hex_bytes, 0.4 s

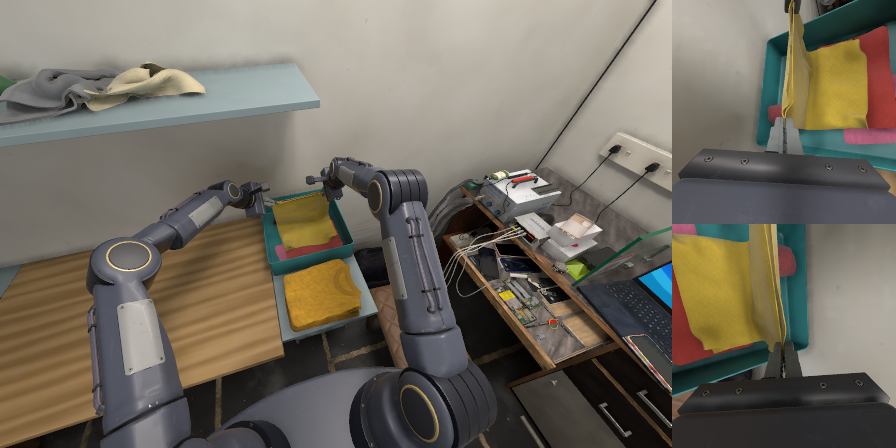R -44 613 731, -30 82 49, -24 -56 79, 3. L -240 611 669, 35 71 61, 24 56 -79, 2. Base. Camera 1570, 0 73 68, 100 0 0

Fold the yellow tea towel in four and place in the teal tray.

7D06D29458CD7F3832F1F75792B9147447B5794FB2800800800
